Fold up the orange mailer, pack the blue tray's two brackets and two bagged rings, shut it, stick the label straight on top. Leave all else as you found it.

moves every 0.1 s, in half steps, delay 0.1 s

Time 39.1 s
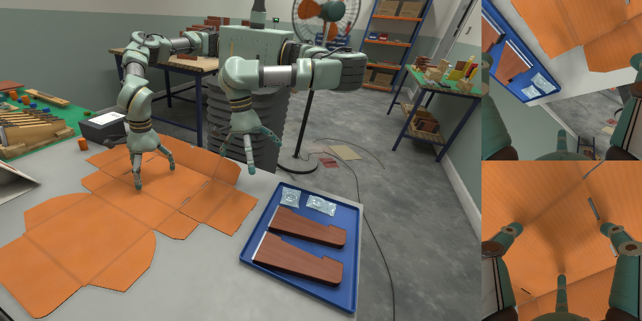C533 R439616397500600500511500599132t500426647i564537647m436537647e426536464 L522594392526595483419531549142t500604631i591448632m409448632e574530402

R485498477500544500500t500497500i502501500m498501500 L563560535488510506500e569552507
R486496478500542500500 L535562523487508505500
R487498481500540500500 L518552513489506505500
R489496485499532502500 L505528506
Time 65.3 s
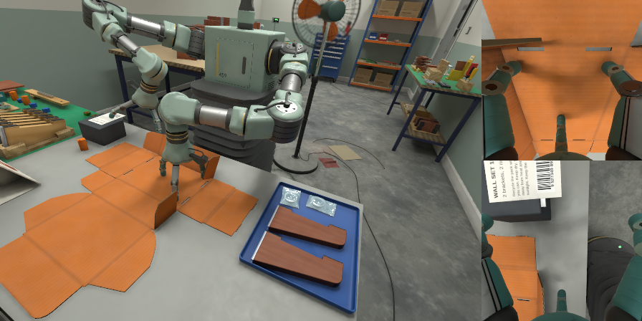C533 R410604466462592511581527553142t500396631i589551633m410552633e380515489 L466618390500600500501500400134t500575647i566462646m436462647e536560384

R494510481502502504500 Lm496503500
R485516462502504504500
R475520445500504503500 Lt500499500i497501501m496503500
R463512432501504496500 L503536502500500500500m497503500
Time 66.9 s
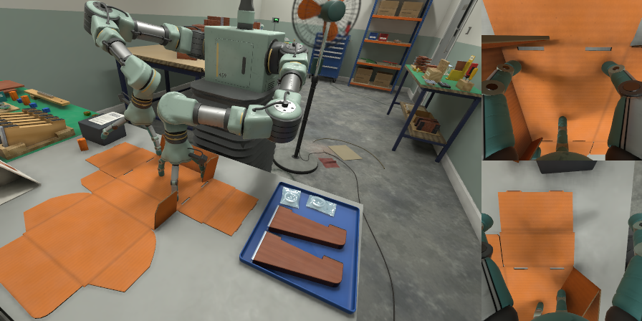C533 R421606433470594517584518552142t500396631i589551633m410551633e393518466 L466619390501600499501499400137t500575647i566463646m431462645e535560384

R533510519m498502498
R515502510 Lm510503503
R496492499 Lt500499501i491501503m511503504
R472478487
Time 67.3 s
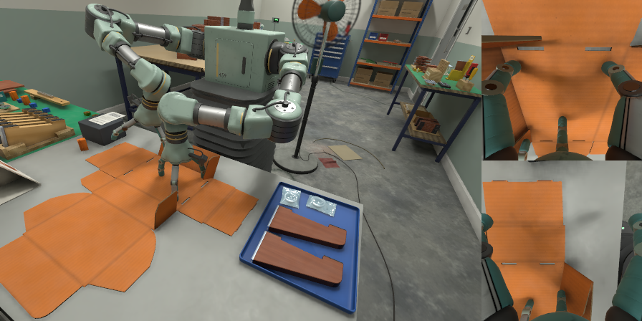C533 R426607435470594517584518552142t500396631i589551633m409552632e395520464 L466619390500600499501499400137t500575647i567462646m431462645e535560384

R453468483 Lm512504504
R435462488 Li492501503m510503503
R423464494500502500500 Lt500496501i491504503m510504503
R416474497498508499500m500501499e472478546 Lt500492502i486507504m515507504
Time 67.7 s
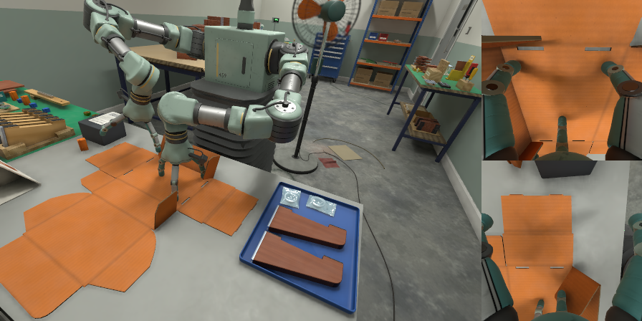C533 R417602433470594517584517552142t500396631i589551633m409552632e392516468 L466619390500600499501499400137t500575647i567462646m432462646e535560384

R415488496497516498500m500501500 Lt500488502i481510503m520510504
R413506487496526495500m500501500
R411520480495534494500m499500500 Lm519509504
R409530472495540494500m500499500 Lt500490502i485508504m515508504
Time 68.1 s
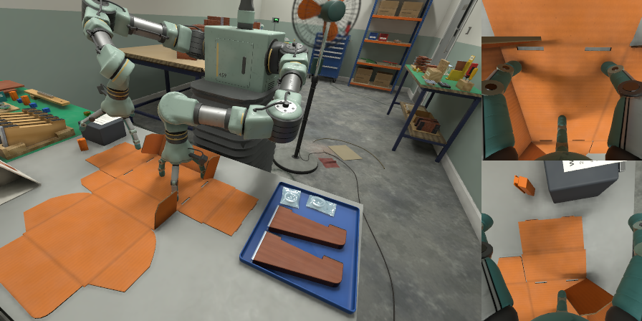C533 R402601432474595518590516542142t500396631i589551633m409553632e387514476 L466618390500600500501500400134t500574647i565463646m434463646e536560384

R411534470492544494500 Lt500492501i490505503m511505502
R413534470492544494500 Lt500495501i493504503m508504502
R418532473492542494500 Lt500496501i494502502m506503502
R435526478493534495500 L507534505t500497501i496502502m504502502
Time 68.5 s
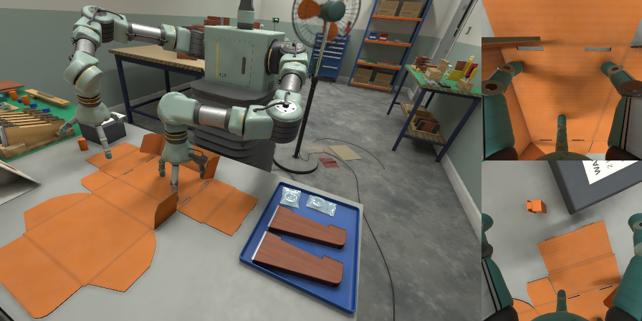C533 R386607426484597520598513516142t500396631i589551633m410552632e384522478 L466618390500600500501500400132t500574647i565464646m436463646e536560384

R454518485497524498500 Lt500498500i497501501m503501501
R477508491498512499500 Lt500499501m502501501
R491502496 Li498500501
Lt500499501m501500501
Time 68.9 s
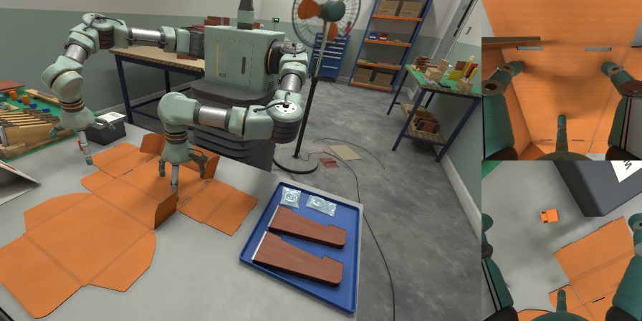C533 R378610424489597520599511502142t500396631i589551633m410552632e383527478 L466618390500600500501500400132t500574646i565464646m436463646e536560384

hold
Li499500501
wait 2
R501498498
R501500496
hold
R501500498
